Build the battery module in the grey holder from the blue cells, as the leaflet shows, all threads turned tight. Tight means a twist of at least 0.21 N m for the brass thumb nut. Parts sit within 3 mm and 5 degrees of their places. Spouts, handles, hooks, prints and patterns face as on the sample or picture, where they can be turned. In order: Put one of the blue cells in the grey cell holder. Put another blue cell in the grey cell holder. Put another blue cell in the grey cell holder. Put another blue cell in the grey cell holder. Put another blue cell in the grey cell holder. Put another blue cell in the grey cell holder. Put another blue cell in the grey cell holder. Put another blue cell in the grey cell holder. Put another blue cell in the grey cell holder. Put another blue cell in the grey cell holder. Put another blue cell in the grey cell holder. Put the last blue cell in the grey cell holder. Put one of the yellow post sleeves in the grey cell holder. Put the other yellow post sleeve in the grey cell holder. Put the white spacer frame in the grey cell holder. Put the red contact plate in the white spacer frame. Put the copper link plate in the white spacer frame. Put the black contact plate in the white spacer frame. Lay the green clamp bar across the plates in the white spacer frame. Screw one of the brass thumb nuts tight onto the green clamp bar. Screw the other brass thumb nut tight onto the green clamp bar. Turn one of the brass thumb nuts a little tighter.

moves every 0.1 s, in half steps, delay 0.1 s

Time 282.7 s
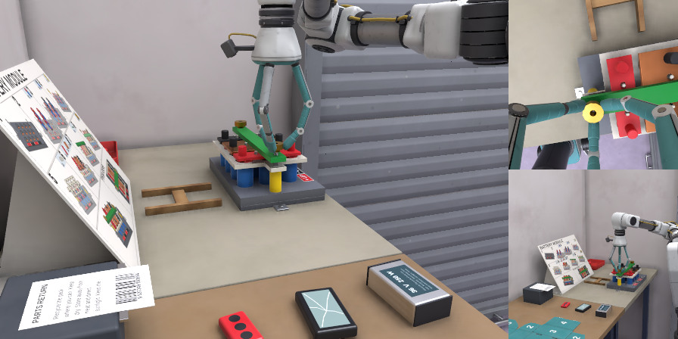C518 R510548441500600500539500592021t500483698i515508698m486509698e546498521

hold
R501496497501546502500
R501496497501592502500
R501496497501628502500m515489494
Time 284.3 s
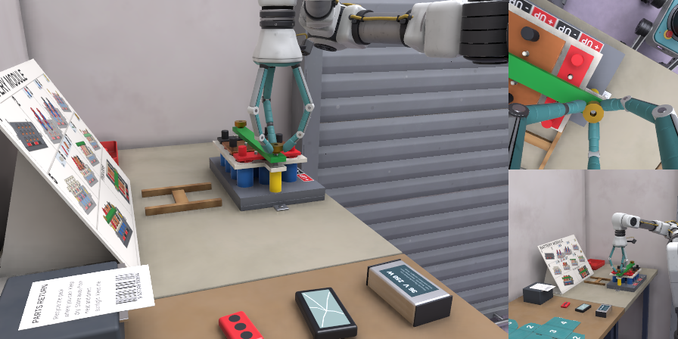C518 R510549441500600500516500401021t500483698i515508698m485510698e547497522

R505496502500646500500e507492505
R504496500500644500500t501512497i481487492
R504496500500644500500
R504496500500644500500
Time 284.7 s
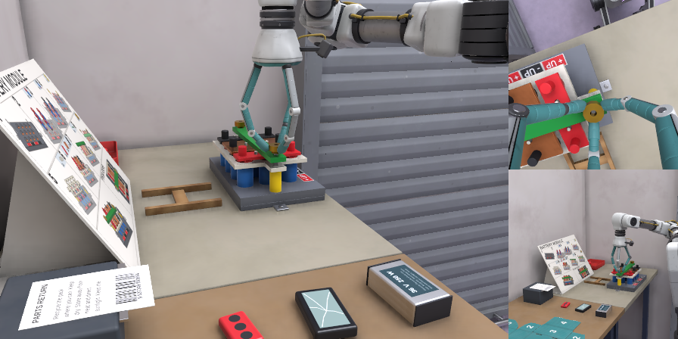C518 R510549441500600500438500422021t500483698i515508698m486510698e548496522

R506496499500646500500
R506496499500646500500
R505496497500646500500
R505496497500644500500
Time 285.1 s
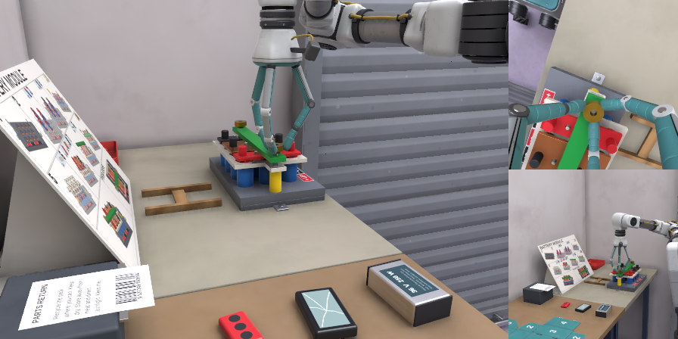C518 R510549441500600500400500494021t500483698i515508698m486509698e548496522

R505496497500644500500t501512496i480488491e504494503
R504496495500644500500
R503496496500644500500
R503496496500644500500
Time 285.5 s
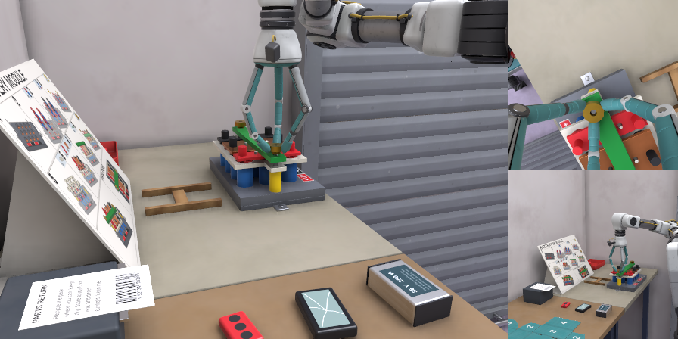C518 R510549441500600500428500570021t500483698i515508698m486509698e547496522

R503496496501636502500
R503496496501598502500
R503496496501554502500t501512496m514489494
hold
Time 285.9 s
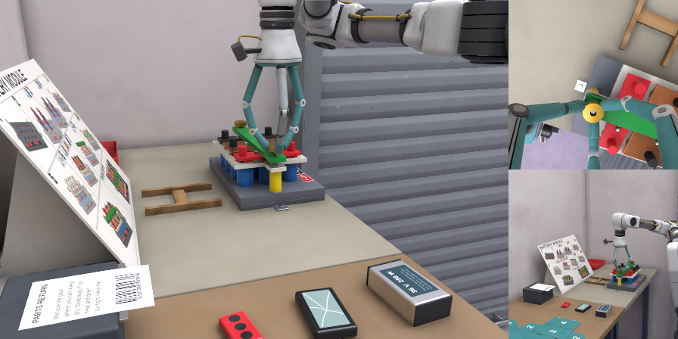C518 R510549441500600500490500600021t500483698i515508698m486509698e547496521

hold
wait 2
R503496496500498500500t500506498i490493496m507494497
R503496496500496500500t500499500i500500501m500500501
Ri501500500m499500500
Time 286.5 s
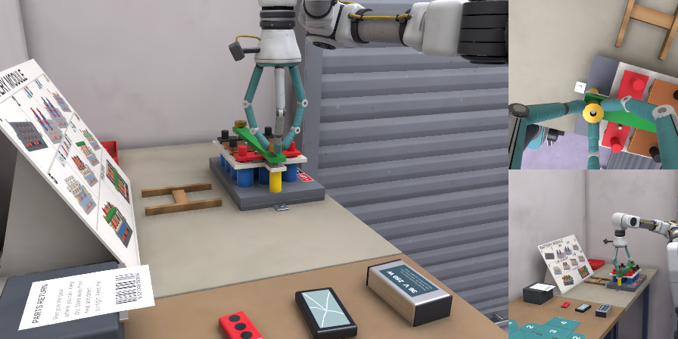C518 R510549441500600501495499600021t500483698i515509698m485509698e547496521

R504496498500488500500t500498500i501500500m499501500
R504498498500450500500t500498500i501500499m499501499
R504498498500406500500t500497500i502500499m499501499
R504498498500374500500t500499500m499501500e507500505
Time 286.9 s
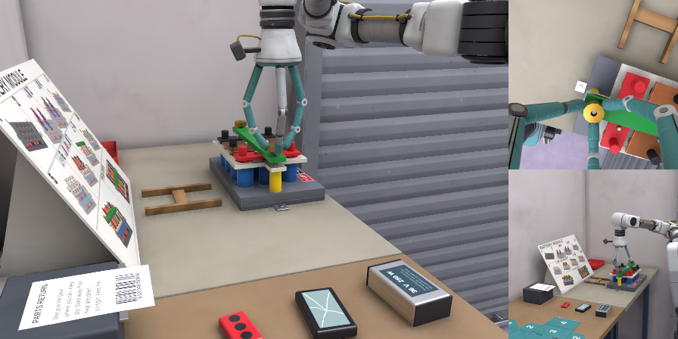C518 R510549440500600500486500599026t500481698i517511699m483511699e547496521

R504498500500362500500
R503496501500358500500t500499501i501501501m498501501
R503498501500356500500t500497501i502501501m498501500
R503498501500354500500i502501501m498500500
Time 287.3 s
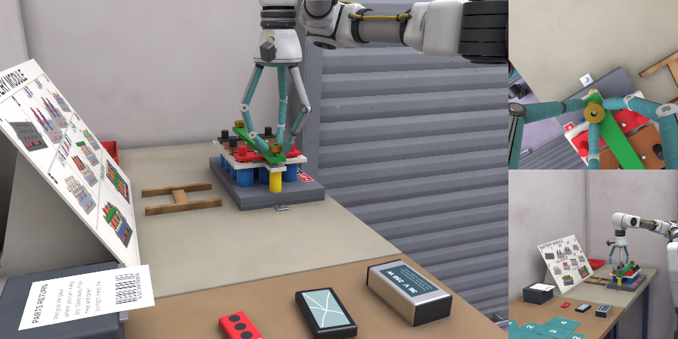C518 R510549441500600500422500562029t500479698i518510698m482512699e547496521

R503498501502354499500i502501501
R503496501502354499500t500499501m499500501e505500504
R502496499502356499500
R502496499499356498500t500499500
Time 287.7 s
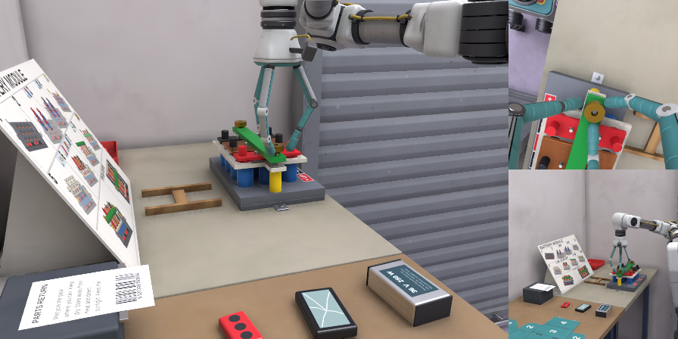C518 R510549441500600500402500483034t500477699i521512699m480512699e547497521

R502498499499356498500
R502498499500356500500
R502498499500354500500e507496505
R502498499500354500500
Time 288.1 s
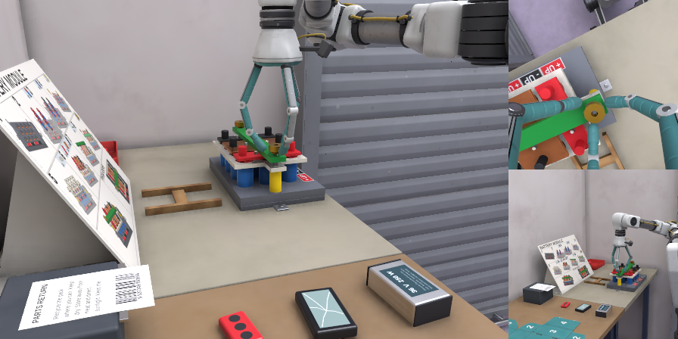C518 R510549441500600500447500415035t500476699i521512700m479512700e547497522

R502496499500354500500
R502498499500356500500
R501498497500356500500
R501498497500356500500
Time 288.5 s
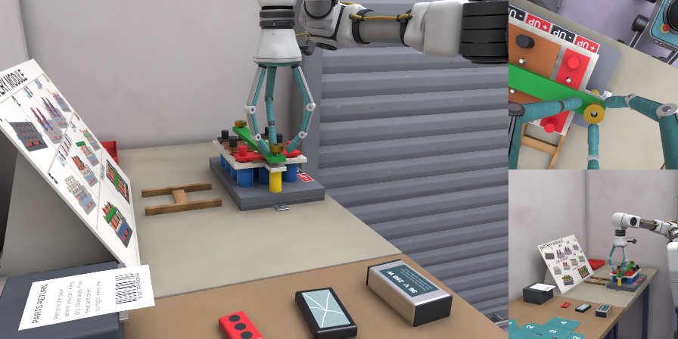C518 R510549441500600500528500404035t500476699i521512700m479512700e548497522

R501496497501356502500
R501496497501354502500
R503496496500354500500
R503498496500354500500e503500501
